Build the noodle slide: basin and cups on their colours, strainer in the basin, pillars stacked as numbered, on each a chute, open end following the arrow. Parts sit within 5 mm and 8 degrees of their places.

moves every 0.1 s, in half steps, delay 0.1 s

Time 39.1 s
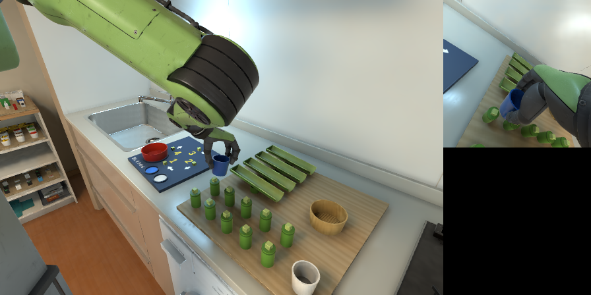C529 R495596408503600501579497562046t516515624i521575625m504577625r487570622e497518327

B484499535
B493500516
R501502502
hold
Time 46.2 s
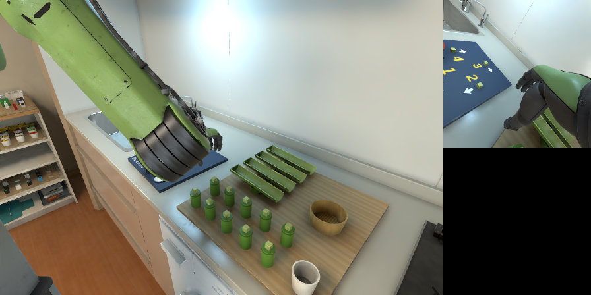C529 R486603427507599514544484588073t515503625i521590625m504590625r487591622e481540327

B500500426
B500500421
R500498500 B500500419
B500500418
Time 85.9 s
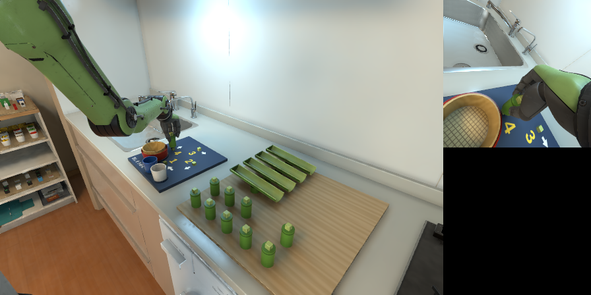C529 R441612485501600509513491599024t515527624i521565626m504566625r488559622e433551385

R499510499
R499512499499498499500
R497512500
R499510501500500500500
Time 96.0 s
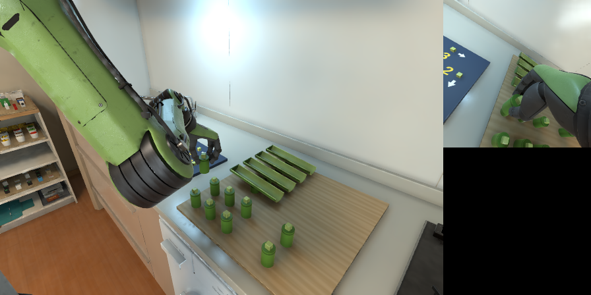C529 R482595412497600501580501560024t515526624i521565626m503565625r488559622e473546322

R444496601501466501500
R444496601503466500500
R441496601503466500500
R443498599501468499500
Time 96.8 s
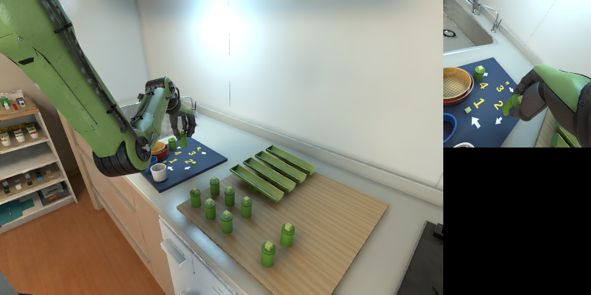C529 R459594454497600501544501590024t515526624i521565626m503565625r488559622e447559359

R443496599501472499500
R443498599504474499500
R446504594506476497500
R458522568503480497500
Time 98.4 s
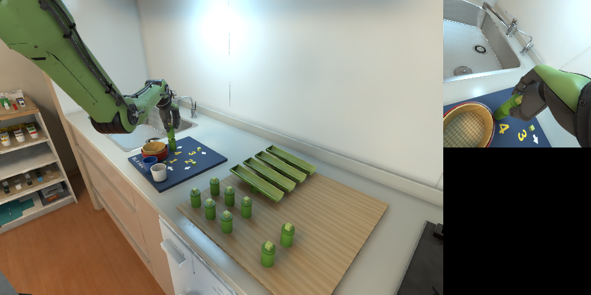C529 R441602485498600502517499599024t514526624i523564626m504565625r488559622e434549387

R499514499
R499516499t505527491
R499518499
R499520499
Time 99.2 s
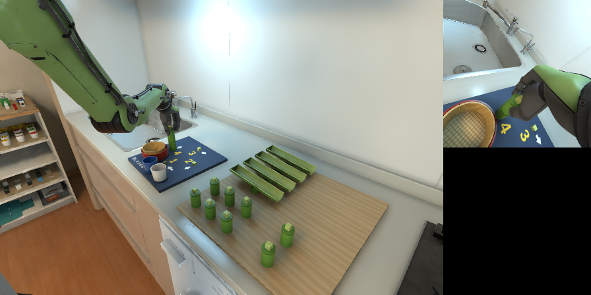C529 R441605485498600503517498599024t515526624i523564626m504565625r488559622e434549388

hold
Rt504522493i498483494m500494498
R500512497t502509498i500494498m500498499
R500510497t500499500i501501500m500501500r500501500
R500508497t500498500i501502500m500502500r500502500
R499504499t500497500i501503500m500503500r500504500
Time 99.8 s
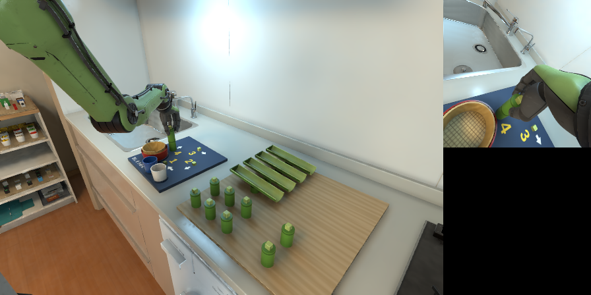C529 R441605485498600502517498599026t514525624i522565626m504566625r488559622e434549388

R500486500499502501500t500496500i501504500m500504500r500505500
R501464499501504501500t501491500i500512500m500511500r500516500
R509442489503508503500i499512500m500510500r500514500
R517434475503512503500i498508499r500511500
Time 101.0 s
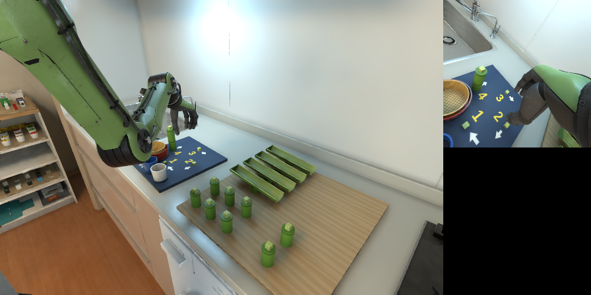C529 R462592457495600503549499587050t515514624i521579626m504578625r488579621e449558361

R567500408499534499500
R568500409499536499500
R566500409497536497500
R566500409497538497500
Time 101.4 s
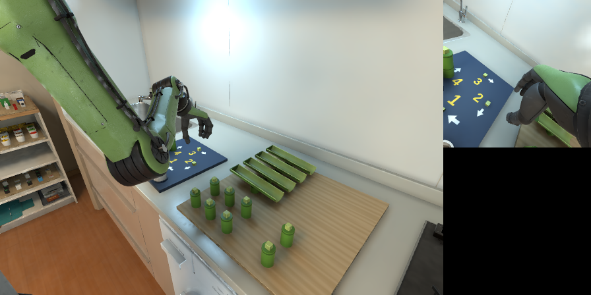C529 R476592438496600504569499572050t515514624i521579626m504578625r488579621e462555344

R565500412497540497500
R564500414499540496500
R563500415497538494500
R560500415497538491500
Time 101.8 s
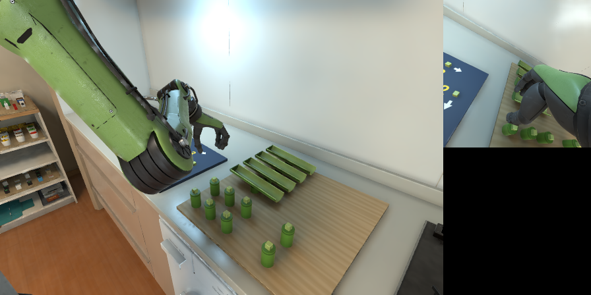C529 R489592419499600504586499551050t515514624i521579626m504578625r488579621e475547330

R561498414496538490500
R561498414497538489500
R564502414496536487500
R565508415495536486500
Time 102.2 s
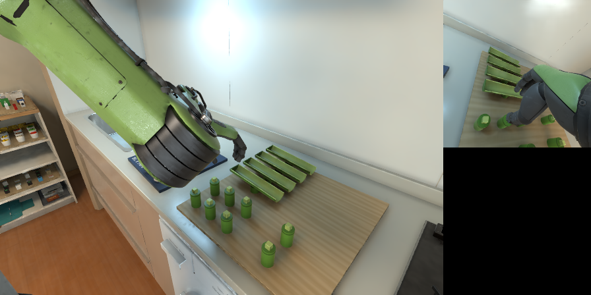C529 R502592402507600501596493526050t515514624i521579626m504578625r488579621e486536321

R558532425496534490500
R545558437499532499500
R525572459504528507500
R510568482508520509500
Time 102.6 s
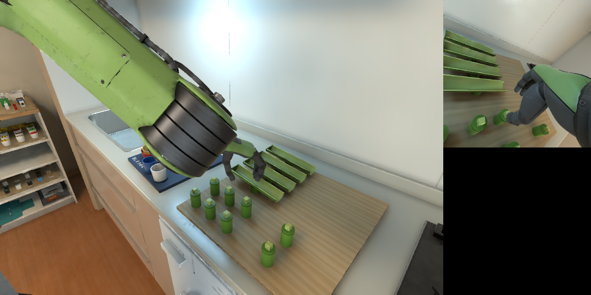C529 R514598386512599497599488502050t515514624i521579626m504578625r488579621e489530316

R502542496507510507500
R500516500503504503500
hold
hold
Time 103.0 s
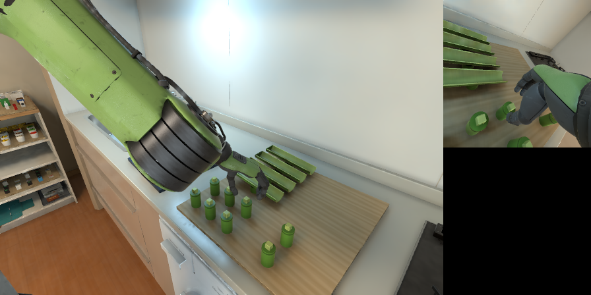C529 R515608384508600500599492492050t515514624i521579626m504578625r488579621e485534316

R499522499500500503500t500504500i500496500m500497500r500497500
R499544499500502508500t500505500i500495500m500495500r500495500
R499550499500502508500t500505500i500494500
R500538500500502506500t500504500i500494500m500495500r500495500
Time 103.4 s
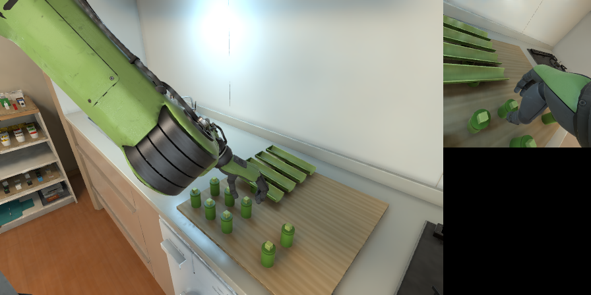C529 R515612383505600500600495492044t515517624i521576626m504576625r488577621e483537317

R500522500t500504500i500494500m500495500r500495500
R500510500t500504500i500494500r500495500
R500502500500500500500t500504500i500494500m500495500r500495500
Rt500504500i500494500m500495500r500495500
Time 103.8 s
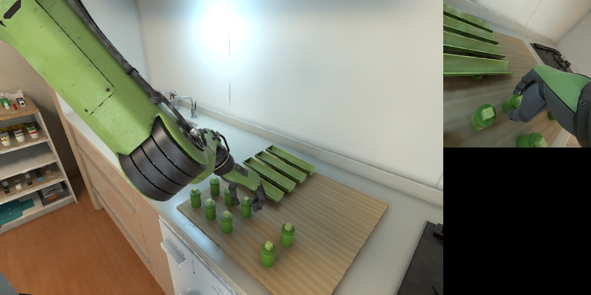C529 R515618383502600500600498491033t515522624i521569626m504570625r488571621e480539318

Rt500504500i500494500r500495500
Rt500499500i500499499m500495500r500495500
Rt500505499i500495499m500499500r500493500
R500500500t501517496i499490497m500497499
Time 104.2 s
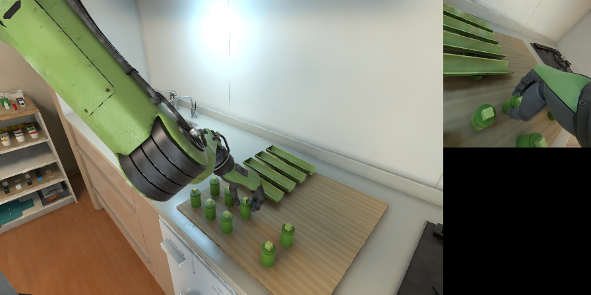C529 R515618383502600500600498491027t515523625i521565626m504566625r488565621e480539318

Rt502523494i499488497m501497498
Rt502521494i499488496m501495498
Rt502521494i500486495m501493497r500499500
Ri500485495r500499500
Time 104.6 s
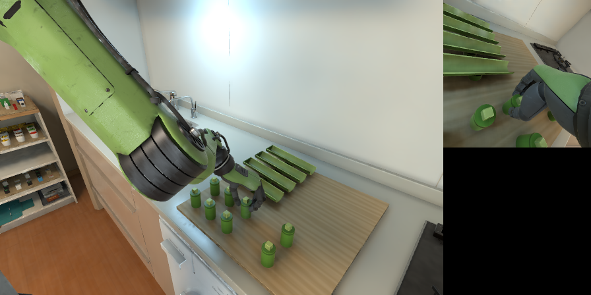C529 R515618383502600499600498491025t515526624i521565626m504566625r488559621e480539318

Rt502521494m500492497
R500496500t502522493
R499492501i498485495
R497476500499496496500t503523493
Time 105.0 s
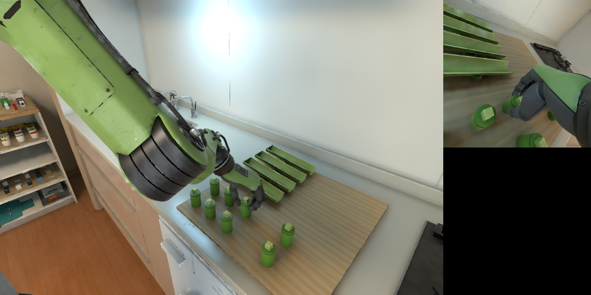C529 R515618383502600500600498491024t515526624i522564626m504566625r488558621e480539318

R496460501497494494500i498484495m501492497
R494438506495488491500t503524492
R488424514490482490500
R474422533493474493500t502525492i499483494m500491497
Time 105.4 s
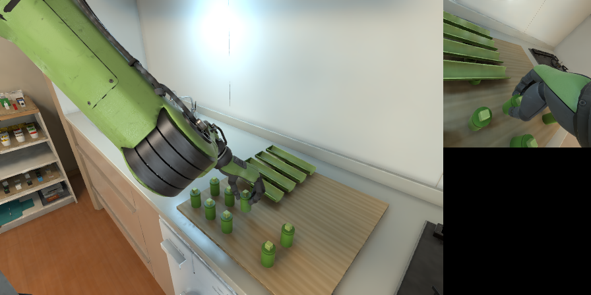C529 R514610384506600498600494495024t515526624i521564626m504566625r488558621e484536316

R458430554499468499500t503527490i499481493
R445450572501466504500
R439470584503466509500m501490496
R436484589503464511500t503527491
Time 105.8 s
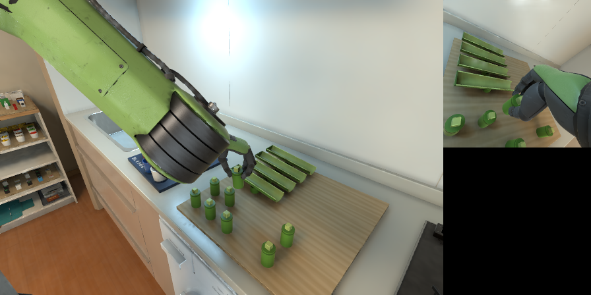C529 R507596394509600497598492517023t516527624i521564626m503566625r488558621e487533318

R437486591504462510500
R439486589503462509500
R439486586501462507500
R439486586501462504500
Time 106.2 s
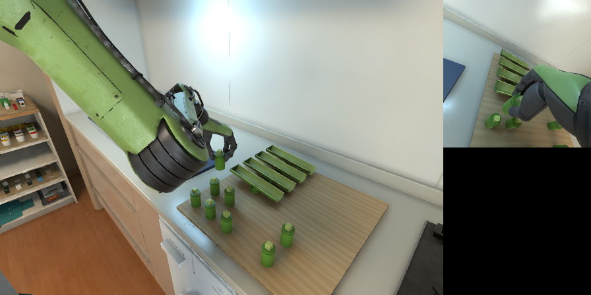C529 R494592412502600500591498541024t516527624i521564626m504566625r488558621e479543327

R439486586501462504500
R437486588503462503500
R435486588503462503500
R435486588501462501500
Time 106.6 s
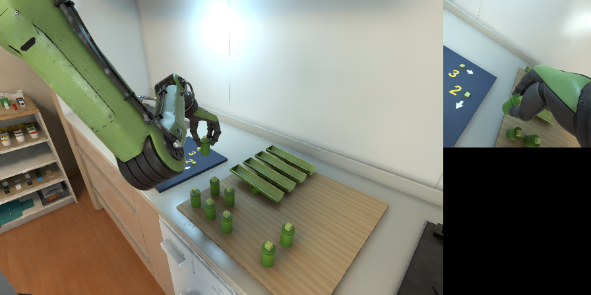C529 R482589430499600501577500564024t516527624i521564626m504566625r488558621e468552340

R433486589501462501500
R434484591501464501500
R433484589501466501500
R433484589501466499500
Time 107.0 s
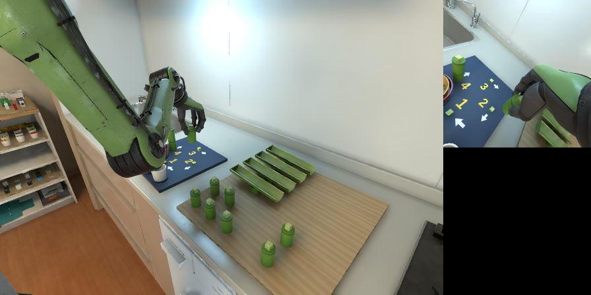C529 R468586448498600501557500582024t516527624i521564626m504566625r488558621e455557356

R433486589501466499500
R433486589501468499500
R433486589503470500500
R433488586504470499500
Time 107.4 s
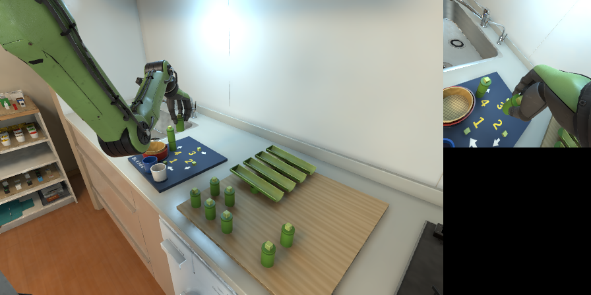C529 R455583467498600501536500593024t516527624i521564626m504566625r488558621e443555373

R436492584506472497500
R451512561503478497500
R468530536499484496500
R487528512497490497500
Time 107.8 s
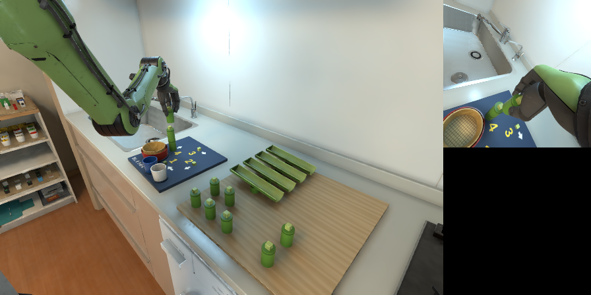C529 R442583483499600503517497598024t516527624i521564626m504566625r488558621e435550386

R496512504
hold
hold
hold
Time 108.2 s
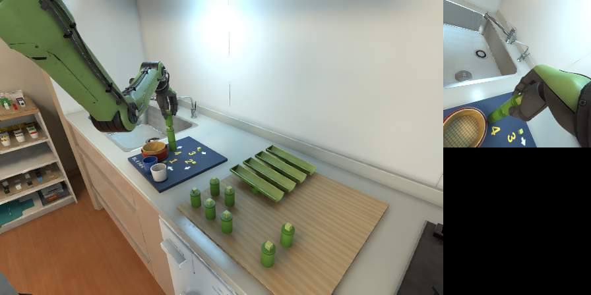C529 R441586485501600501513498599024t516527624i521564626m504566625r488558621e434549388

R500502500
R500506500501502501500
R500508500
R499508499
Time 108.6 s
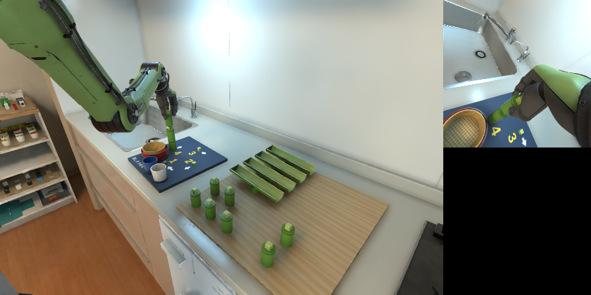C529 R441587485500600502514498599024t516527624i521564626m504566625r488558621e434549388

R500508500
R500510500
R500510500
R501512499
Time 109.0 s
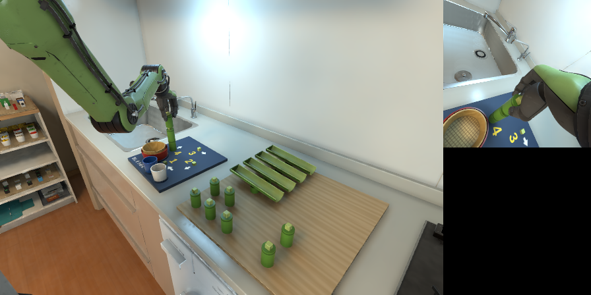C529 R441589485500600502514498599024t516527624i521564626m504566625r488558621e434549388

R501516499500502500500
R500518500
R500518500499502501500
R500520500
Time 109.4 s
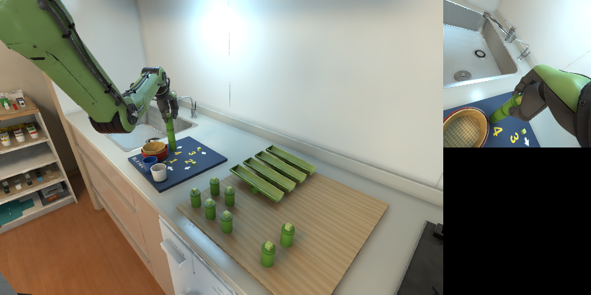C529 R441591485500600503514497599023t516527624i521564626m504565625r488558621e434549387

R501520499
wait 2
Rt502523493i499484495m501492497
R500510500t501510498i499493498m500496499
R500508500t500499500i500501500m500501500
R500504500t500498500i500502500m500502500r500502500
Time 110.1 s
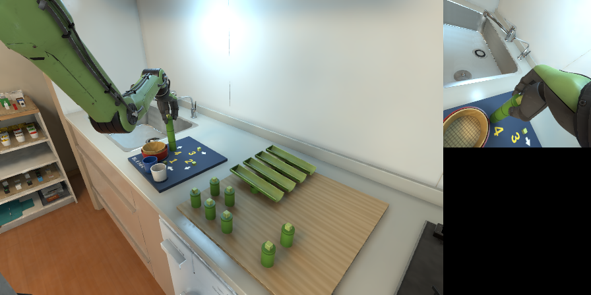C529 R441592485500600503515497599024t516526624i522564626m504565625r488558621e434549387

R500488497501502501500t500498500i500503500m500503500r500504500
R502464496503504503500t500497500i500504500m500504500r500505500
R507436490503508503500t500491500i500511500m500510500r500517500
R516424479501514504500t500491500i500512499m500510500
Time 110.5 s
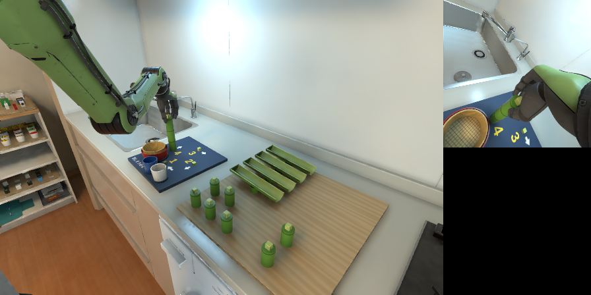C529 R441589485499600503516497599030t516523624i522568626m504569625r488562621e434550387

R536442451498520504500i499509499r500514500
R555468425496526504500
R567488408494532503500
R568496404494534503500
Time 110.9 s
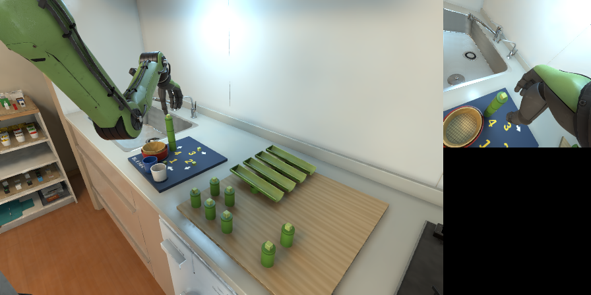C529 R447577476496600503529498596049t515515624i521579625m503578625r488579622e439552381

R567500402494536503500
R567502405496538501500t500501500i500499500
R567500408496540501500
R567500408496540498500
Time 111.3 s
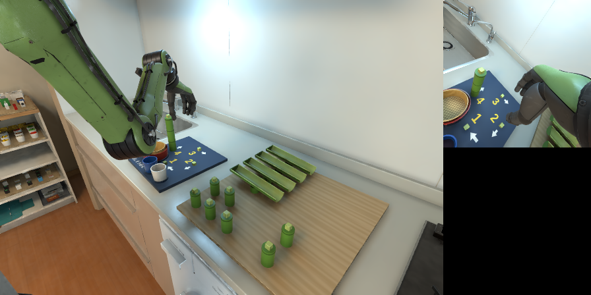C529 R461577456495600502553501585050t515514624i521579625m503579625r488579622e450556366

R564500411496540498500
R561502414497540497500
R557500418497540497500
R555500419497540494500
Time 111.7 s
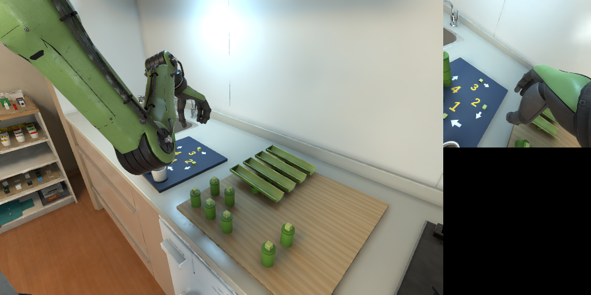C529 R474577438496600501575502567049t515515624i521579625m503579625r488579622e463554351

R555500419497540494500
R555500419497540491500
R555498419496540490500
R555500419496538487500
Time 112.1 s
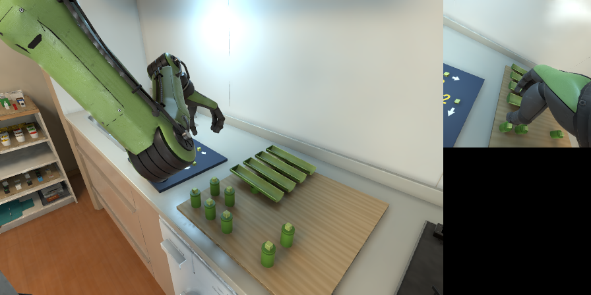C529 R486577421500600500590500543049t515515624i521579625m503579625r488579622e475548339

R557506421496538487500
R558518422496538487500
R551548432497536494500
R539578446501534501500
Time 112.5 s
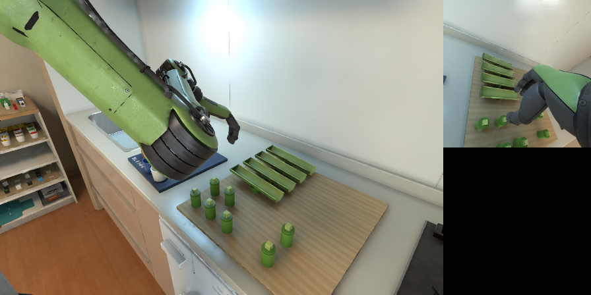C529 R497578404508600497598492517049t515515624i521578625m503579625r488579622e484539329

R525600465504530510500
R512606483507526513500
R503596494507518513500
R501576499505512511500
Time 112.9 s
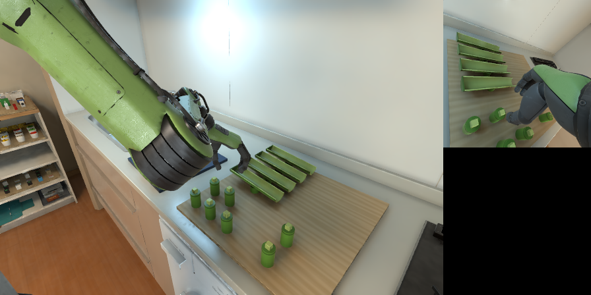C529 R503597396503600498600497495049t515515624i521578625m503579625r488579622e481541325

R501544499
hold
hold
hold
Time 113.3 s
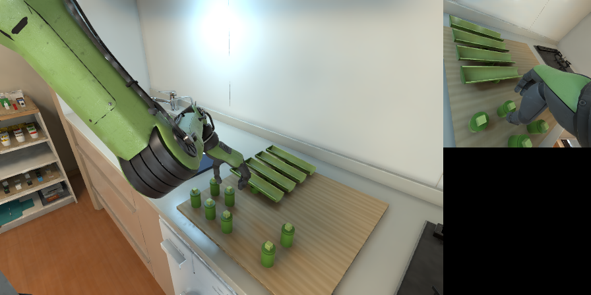C529 R503608396498600500599502489049t515515624i521578625m503579625r488579622e476545325

hold
R499522501500500503500t500504500i500496500m501496500r500496500
R499544499500500506500t500505500m501495500r500495500
R499548499501500507500i500495500m500495500r500495500
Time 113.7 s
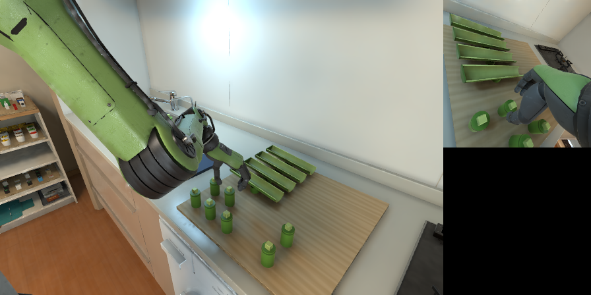C529 R503611396496600500599504489045t515517624i521577625m504577625r488578622e476545326

R499538499t499504500i500496500m500495500r500495500
R500524500500500503500t499504500i500496500m500495500r500495500
Ri500496500m500495500r500495500
R499502501t500504500i500496500m500495500r500495500
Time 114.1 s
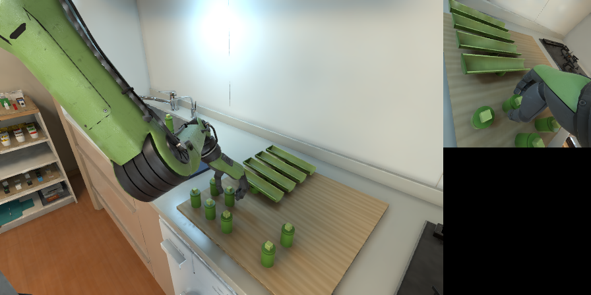C529 R503618396493600500599507489034t515522624i521571625m504570625r488571622e473547327

Rt500504500i500496500m500495500r500495500
R500500500t500504500i500496500m500495500r500495500
Rt500499500i500496500m500501500r500495500
Ri500496500m500501500r500495500
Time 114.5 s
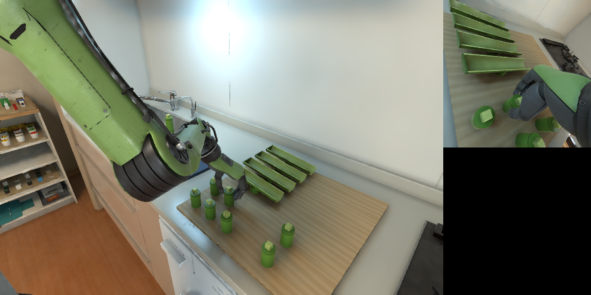C529 R503618396493600500599507489028t515524625i521567625m504566626r488565622e473548327

Rt500506499i500499500m500498499
Rt502517496i500495498m500494498
hold
Ri500493498
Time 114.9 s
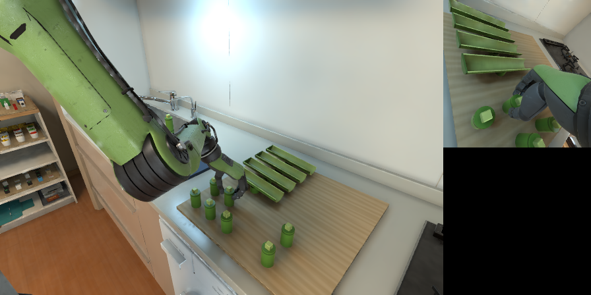C529 R503618396493600500599507489026t515526624i521566625m504566625r488561622e473548327

Rt501516496i500491498m500493498
Rt501519495i500489497
R500498500
R500492500i499489497m501492498
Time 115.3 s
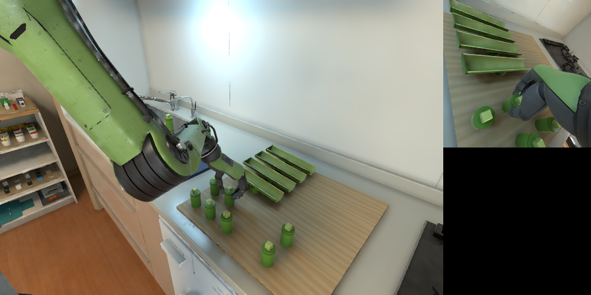C529 R503618396493600500599507489025t515527624i521566625m503566625r488561622e473548327

R497476500500496497500m501492497
R496458501499492496500
R493438504496486493500
R490422513493480493500
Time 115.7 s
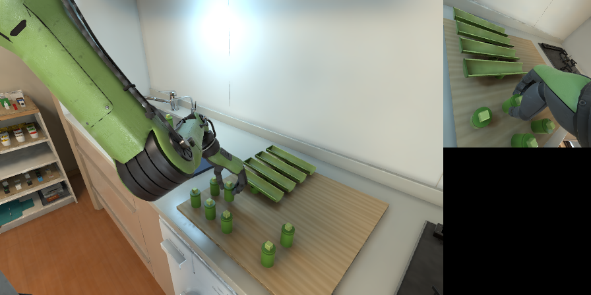C529 R503612396495600499600504493025t515527624i521566625m504566626r488561622e475546326

R477416533494472494500
R461422554499466499500t501521493i500487496m501491497
R449440571501464504500t501524492i500486495m501490496
R443458579501462507500t502526491i499484495
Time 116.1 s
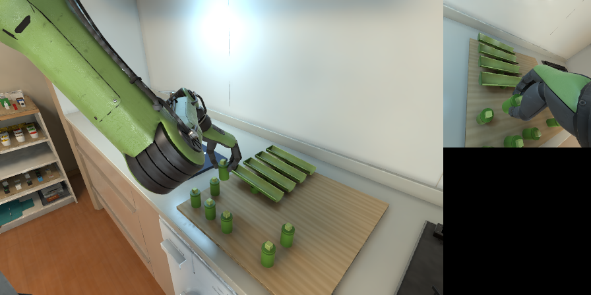C529 R497595404499600497599501514024t515527624i521566625m504566626r488561622e478544327

R443470585503462509500m500489496
R445474584503462509500t501519494i499489497m500491497
R446474582501462507500t501518495
R445474581500462506500
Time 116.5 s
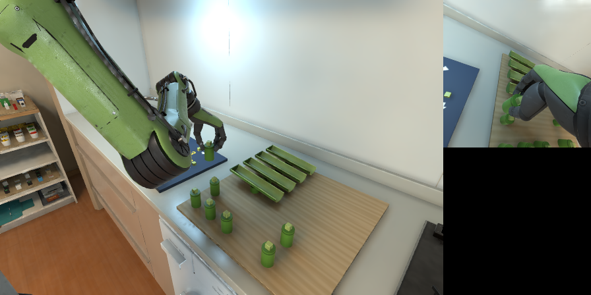C529 R486589421495600497592506540024t515527624i521566625m504566626r488561622e472550337

R445472581501460504500
R443472582501460504500
R443474582503462503500
R442474584503462503500
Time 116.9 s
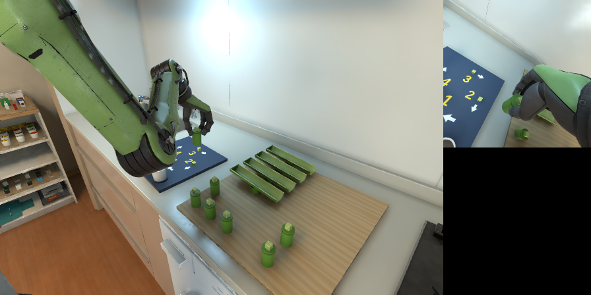C529 R475583438493600495577509564025t515527624i521566625m504566626r488561622e463554351

R440472585501460501500
R439470586501460501500
R437470588501462501500
R436472589500462500500
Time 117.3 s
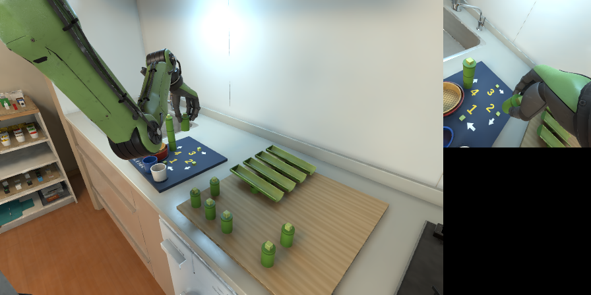C529 R462577455493600494556509582025t515527624i521566625m504566626r488561622e452555367

R436470589501462499500
R436470589503464500500t502521493i499488496
R436472586504466499500t502524492i499486496m501490496
R439480584504468499500t502527491i499485495m501489496
